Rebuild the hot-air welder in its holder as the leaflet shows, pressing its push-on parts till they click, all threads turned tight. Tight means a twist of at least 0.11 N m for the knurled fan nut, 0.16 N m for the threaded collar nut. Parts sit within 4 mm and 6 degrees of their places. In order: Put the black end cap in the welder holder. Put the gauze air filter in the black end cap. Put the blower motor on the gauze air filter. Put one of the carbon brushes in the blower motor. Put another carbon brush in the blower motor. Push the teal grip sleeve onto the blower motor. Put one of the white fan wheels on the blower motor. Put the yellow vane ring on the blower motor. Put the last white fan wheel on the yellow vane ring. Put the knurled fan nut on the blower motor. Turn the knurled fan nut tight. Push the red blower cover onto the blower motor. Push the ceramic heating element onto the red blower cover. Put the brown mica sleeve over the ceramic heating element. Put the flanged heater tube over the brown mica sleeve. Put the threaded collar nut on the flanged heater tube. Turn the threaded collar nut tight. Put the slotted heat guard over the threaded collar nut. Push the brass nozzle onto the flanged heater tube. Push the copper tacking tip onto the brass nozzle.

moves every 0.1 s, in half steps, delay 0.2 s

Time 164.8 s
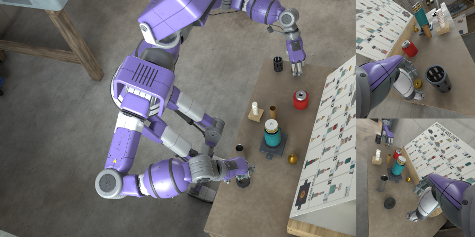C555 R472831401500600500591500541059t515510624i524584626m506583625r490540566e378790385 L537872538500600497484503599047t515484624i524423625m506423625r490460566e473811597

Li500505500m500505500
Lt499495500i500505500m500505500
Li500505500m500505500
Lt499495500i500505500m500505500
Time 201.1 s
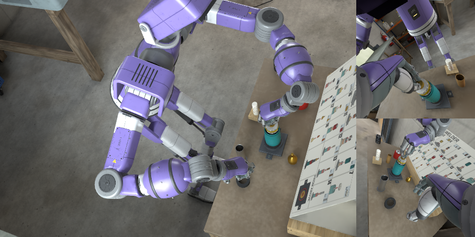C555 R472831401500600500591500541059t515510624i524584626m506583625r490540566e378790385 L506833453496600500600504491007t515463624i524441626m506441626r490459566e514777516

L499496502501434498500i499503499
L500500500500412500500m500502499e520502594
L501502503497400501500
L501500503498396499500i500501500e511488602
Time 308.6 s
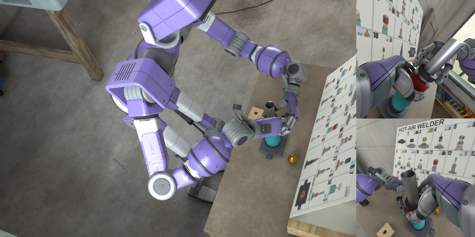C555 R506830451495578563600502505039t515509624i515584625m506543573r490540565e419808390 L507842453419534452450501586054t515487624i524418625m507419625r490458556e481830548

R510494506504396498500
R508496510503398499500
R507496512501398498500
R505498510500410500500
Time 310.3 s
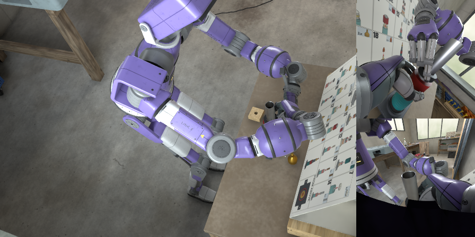C555 R507829452437577511515498599031t515515624i515578625m506543574r490540566e465795411 L507842453419534452450501586054t515487624i524418625m507418625r490458556e481830548

R499502494500544500500t501511499i501488499m500500497r500500497
R497502491500570500500t501516498i501483497
R493502488500592500500m500500497r500500497
R491502487502602501500t501518497i502483497m500500497r500500497
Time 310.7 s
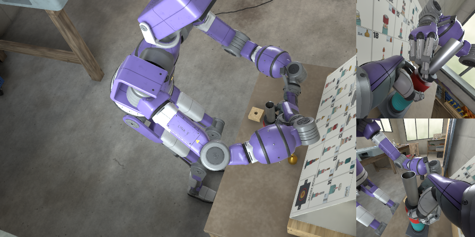C555 R507829452443577529544499590030t515515624i515577626m506543572r490540564e454798401 L507842453419534452450501586054t515487624i524418625m507418625r490458556e481830548

R490502489502602501500m500500497
R488502492501594498500m500500497r500500497
R489500495501586498500i501483497m500500497r500500497
R488500497503582499500
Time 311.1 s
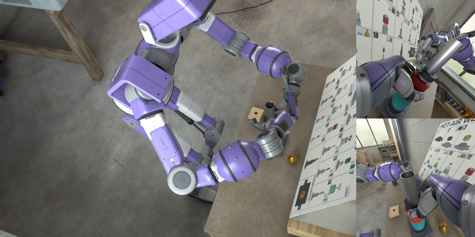C555 R506830451477577559593499537029t515516624i516577626m506543568r490540561e426801387 L507842453419534452450501586054t515487624i524418625m507418625r490458556e481830548

R487500501503576499500m500500497r500501497
R490500505501572498500e449548524
R490500508500576500500e461596561
R491502506500588500500t502516498m500501498r500501499e479616591
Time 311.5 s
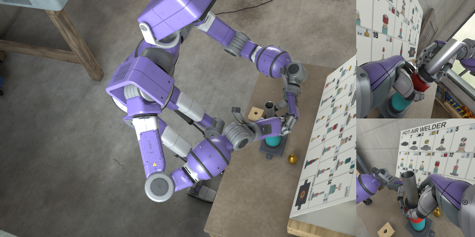C555 R506830452513577563598499481029t515516624i515577626m506544565r490541557e412803386 L507842453419534452450501586054t515487624i524418625m507419625r490458556e481830548

R492502505500596500500e507616614 Lt502475496m499511498r500499499
R494500506501602498500e536614640
R495500508501594498500e551590640
R495498508500574500500e552556615
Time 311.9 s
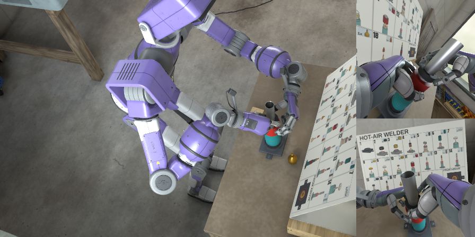C555 R505830452550576540564499423030t515515625i515576626m506544563r490542556e412827409 L507842453419534452450501586054t515487624i524419625m506419625r490457555e481830548

R497498505499548502500
R498500503499522502500
hold
hold
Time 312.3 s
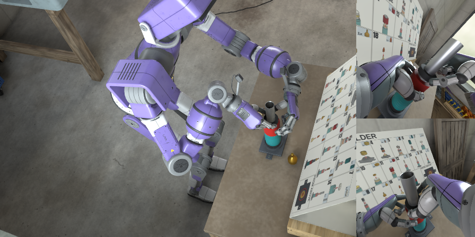C555 R505829452561576519532499405030t515515625i515576626m506544563r490542556e419835426 L507842453419534452450501586054t515487624i524418625m506419625r490457555e481830548

R500498500500500500500
Rt501509499i501492499
Rt500501500i500500501
R500496500t500499500i500501500
Rt500498500i500501500
R501500498500488500500t500498500i500501499
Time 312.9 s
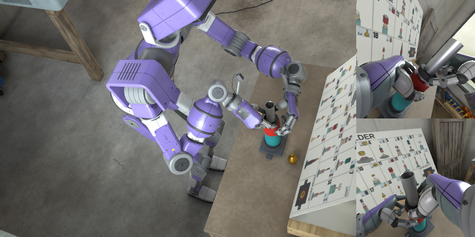C555 R505829452562576519531499405032t514514625i515578626m506544563r490542556e420835426 L507842453419534452450501586054t515487624i524418625m506419625r490457555e481830548

R502502497500468500500t500497500i500502500
R504502493500442500500t500495500i500506500m500499504r500499504
R505502492499416502500t501497500i500505500m500500506r500499505e448428369
R504500493499404502500m500500506r500499505e456400358
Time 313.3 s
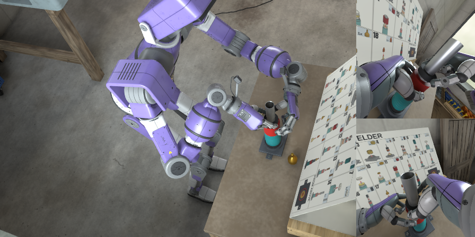C555 R505829452555577533553498415037t514511625i515581626m506544564r490542557e415831416 L507842453419534452450501586054t515487624i524418625m506419625r490457555e481830548

R506498494502408501500m500500506r500499506e476390378
R509498494503410499500m500499505r500499505e499394402
R509498494503418499500e521412435
R510496492503422499500m500500502e539438461
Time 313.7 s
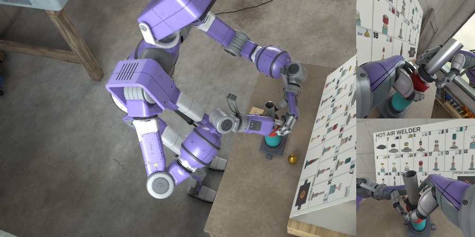C555 R505830452521578560595499468040t515509625i515584626m506544572r490540564e410810391 L507842453419534452450501586054t515487624i524418625m506419625r490457555e481830548

R513498491501420498500r500500501e561466487
R514500497500416500500e581494511
R515498503502410501500
R512498508502404501500
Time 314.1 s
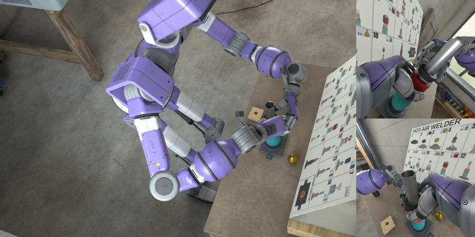C555 R506830451483577561596499528040t515509625i515584626m506543574r490540566e423802387 L507842453419534452450501586054t515487624i524418625m506419625r490457555e481830548

R508498510501398498500
R507498512500396500500
R508500510498406499500
R505500508498424499500
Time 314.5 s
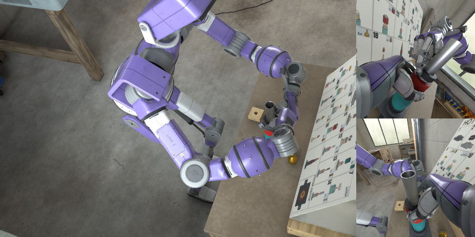C555 R507829452446576536553498585040t515509625i515584626m506544574r490540566e450801400 L507842453419534452450501586054t515487624i524418625m506419625r490457555e481830548

R501500506497448501500
R501500503497476501500
hold
hold
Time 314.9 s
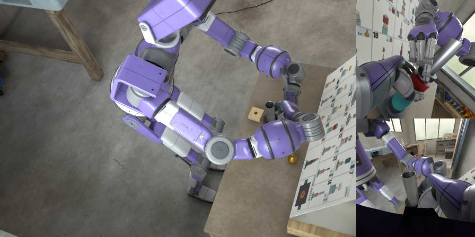C555 R507829453437577512516497599040t515509625i515584626m506544574r490540566e465796411 L507842453419534452450501586054t515487624i524418625m506419625r490457555e481830548

hold
Rt500503500i500496500
Rt500504500
Ri500495500
Rt500503500i500495500
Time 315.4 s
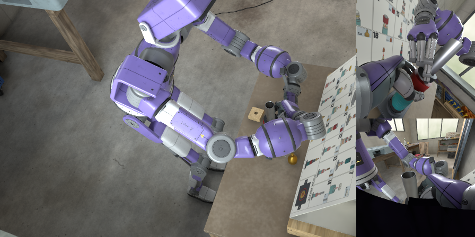C555 R507829453437577512516498599036t515511625i515581626m506544574r490540566e465796411 L507842453419534452450501586054t515487624i524418625m506419625r490457555e481830548

Rt500503500i500495500
R500500500500504500500t500503500i500498500
R499500497500520500500t500500499
R497502493500542500500t500506499i501493499m500500499r500500499
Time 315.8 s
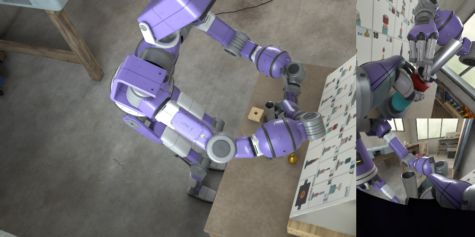C555 R507829453437577512517498599032t515514625i515578626m506544574r490540566e464796411 L507842453419534452450501586054t515487624i524418625m506419625r490457555e481830548

R497502491500570500500t501512499i502487498m500500497r500500497e412528427
R493502488500592500500t501515498i502483497
R491500487500602500500t501515498i501485497m500500497r500500497
R490500489502600501500t501516498i501483497m500500497r500500497
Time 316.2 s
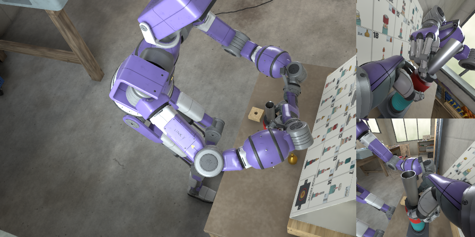C555 R507830452449577539559499580030t515515624i516576625m506544571r490540564e447801398 L507842453419534452450501586054t515487624i524418625m506419625r490457555e481830548

R492498495503574499500m500500497
R495498497503546499500m500500497r500500497
R498500499503532499500m500500497r500500497
R497500498501528498500
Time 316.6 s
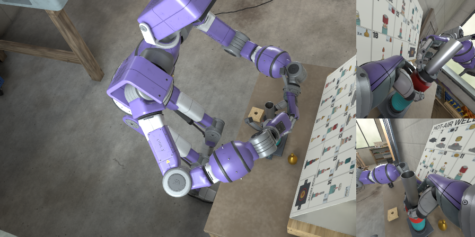C555 R506829452477577560593499537029t515516624i516577625m506544568r490540561e426803388 L507842453419534452450501586054t515487624i524418625m506418625r490457555e481830548

R496500500500526500500m500500497r500501498
R496500500500526500500
R496500500500528500500e472488489
R494500498500542500500m500501498r500501499
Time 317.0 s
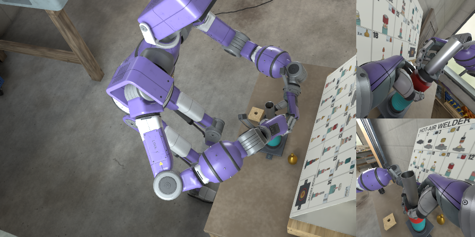C555 R506830452490577563598499517029t515516624i515576625m506544565r490541558e419802386 L507842453419534452450501586054t515487624i524418625m506418625r490457555e481830548

R490500501500560500500
R490500505500572500500e454554530
R490500508501580498500r500501499e464610579
R491502506500590500500e482630612
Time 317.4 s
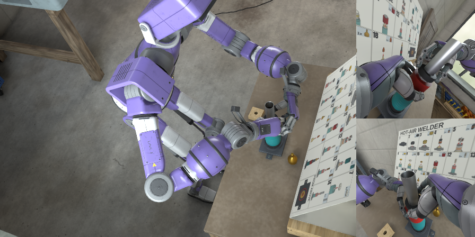C555 R505830452516577562597499477029t515516624i515577625m506545563r490542557e411805387 L507842453419534452450501586054t515487624i524419625m506419625r490457555e481830548

R492500505500598500500
R493500507500602500500
R493500507500590500500
R496498507500566500500e547544604
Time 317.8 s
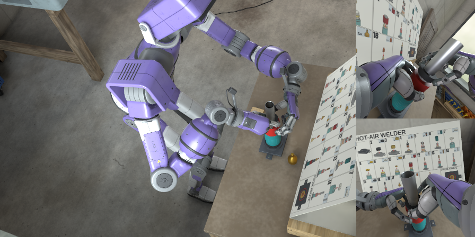C555 R505830452552576538560499420030t515516624i515576626m506545563r490543556e411830414 L507842453419534452450501586054t515487624i524419625m506419625r490457555e481830548

R497498505499538502500t503516498i501483497e534518555
hold
hold
R500500500500500500500
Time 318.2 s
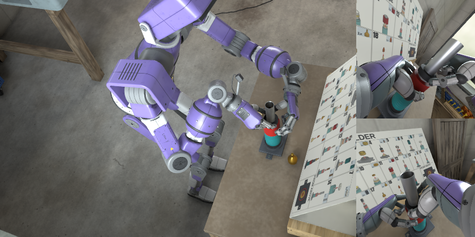C555 R505830452562576519531499405030t515515625i515576626m506545563r490543556e418836428 L507842453419534452450501586054t515487624i524418625m506419625r490457555e481830548

hold
Rt502514498i502486498
R499498502t501506499i501494499
R499496502t500499500i500501500
hold
R500498500500498500500t500498500i500501500
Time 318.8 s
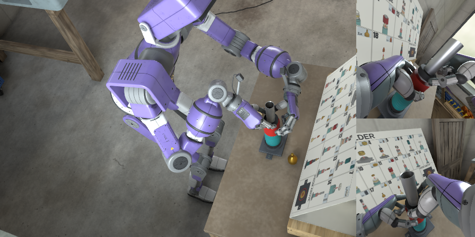C555 R505830452561577519531499405031t515515625i515577626m506545563r490543556e418836429 L507842453419534452450501586054t515487624i524418625m506419625r490457555e481830548

R499500497500482500500t500498500i500502500
R502502494500460500500t500495500i500505500m500500501
R505502492499434502500i500506500m500499505r500498505
R507502493499412502500t500497500m500499506r500497506e454424361
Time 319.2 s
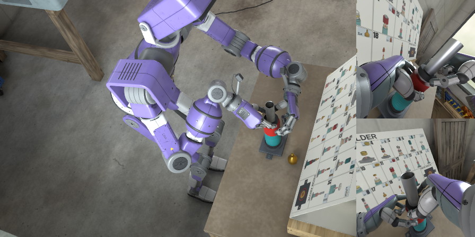C555 R505829452560576525540499408034t515513625i514579626m506545563r490543556e415834423 L507842453419534452450501586054t515487624i524418625m506419625r490457555e481830548

R506500494500406500500i500502500m500500506r500498508e466400357
R506498494503406499500m500500506e485392376
R507498493503412499500t500501500m500500505r500500504e508402410
R510496492503416499500m500500504e531418437
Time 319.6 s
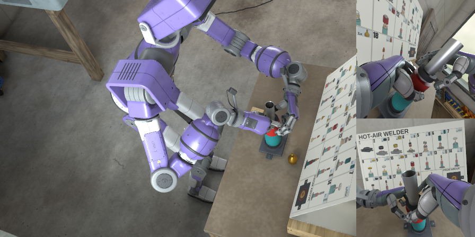C555 R505830452533578554587498450040t515509625i514585626m506544569r490540563e409816396 L507842453419534452450501586054t515487624i524418625m506419625r490457555e481830548

R513498491502420501500e552446467
R514498493500416500500e574476495
R514498500501408498500
R513498506503404499500
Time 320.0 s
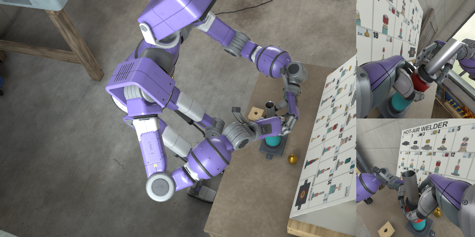C555 R506830451494577563600500510039t515510625i514585626m506544574r490540566e419804388 L507842453419534452450501586054t515487624i524418625m506419625r490457555e481830548

R511498509500400500500
R510498511500398500500
R507500512500398500500
R505500510497414501500
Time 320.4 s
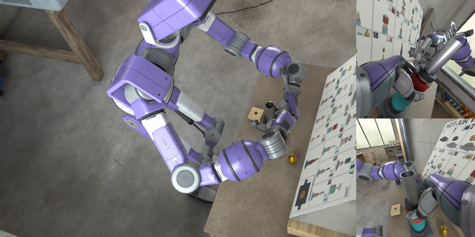C555 R507830452454577545568498573039t515510625i514585626m506544574r490540566e447803398 L507842453419534452450501586054t515487624i524418625m506419625r490457555e481830548

R502498508497436501500e581460559
R501500503497462501500
hold
R500502500
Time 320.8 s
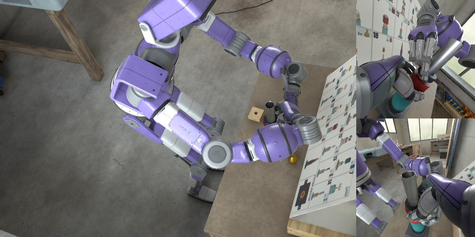C555 R507829453437576514518497598039t515510625i514585626m506544574r490540566e464796411 L507842453419534452450501586054t515487624i524418625m506419625r490457555e481830548

hold
hold
Rt500504500i500496500
hold
hold
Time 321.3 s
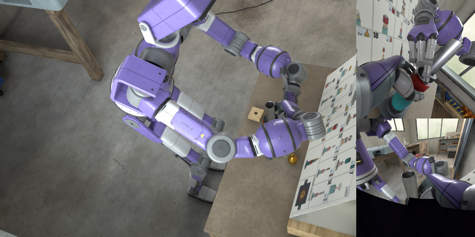C555 R507829452437576511516498599039t515510625i514584626m506544574r490540566e465795411 L507842453419534452450501586054t515487624i524418625m506419625r490457555e481830548

Rt500503500i501495500
Rt500503500i501495500
R500500500500502500500t500503500i500495500
R499500497500518500500t500501500i500498500
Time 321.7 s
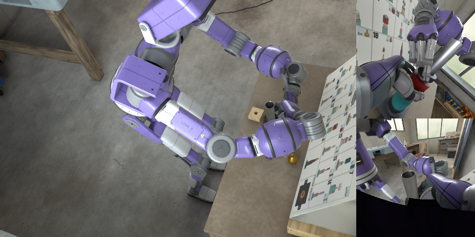C555 R507829452437576511516498599032t515514625i515579626m506544574r490540566e465795411 L507842453419534452450501586054t515487624i524418625m506419625r490457555e481830548

R499502494500538500500t501507499i501492499m500500498r500500498
R497502491500564500500t501514498i501486498m500500497r500500497e420526432
R495502490500588500500t501516497i501484497m500500497
R491500487501600498500t501517497i501483497m500500497r500500497
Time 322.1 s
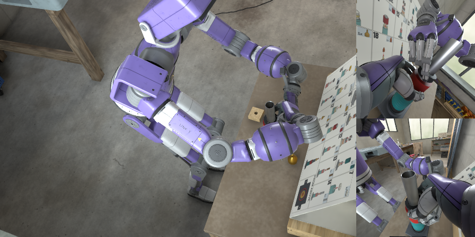C555 R507830452440577523534499594031t515515625i515577626m506544573r490540565e456799403 L507842453419534452450501586054t515487624i524418625m506419625r490457555e481830548

R490500489501604498500m500500497r500500497
R490500494502596501500m500500497
R489500495502590501500m500500497r500500497
R489500495501584498500
